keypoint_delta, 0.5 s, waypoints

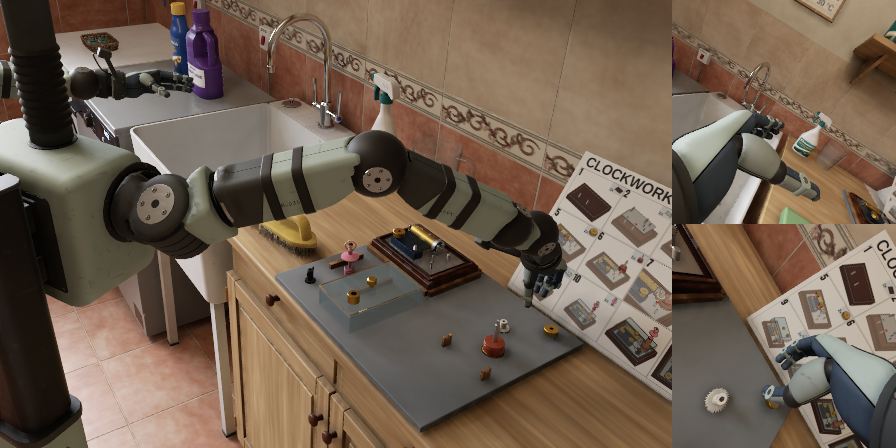R 374 686 929, -1 100 0, 67 1 74, 34, tips 12 16 104, 20 63 105, 5 63 105, -8 34 55. L -341 490 1413, 93 15 -33, -33 0 -94, 81, tips 13 10 103, 18 -89 104, 3 -89 105, -11 -90 102. Base. Camera 761, 2 51 86, 100 -3 0

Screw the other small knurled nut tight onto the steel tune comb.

R532520469498500496502500504t500499500i500500500m500500500r500500499 L500500500501500500501500500 B500500500
